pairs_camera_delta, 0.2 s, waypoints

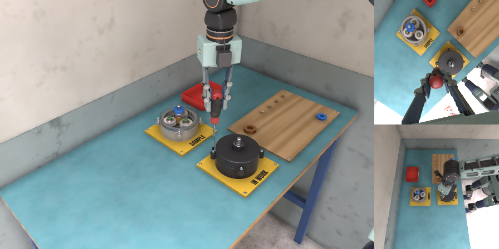R 77 -61 884, 0 80 60, 98 -13 17, 31. Base. Camera 1583, -1 -80 -60

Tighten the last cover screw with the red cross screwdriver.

position x=-1 y=+0 z=-1 rotation rx=+0.0 ry=-22.7 rz=-16.8 grip=-31
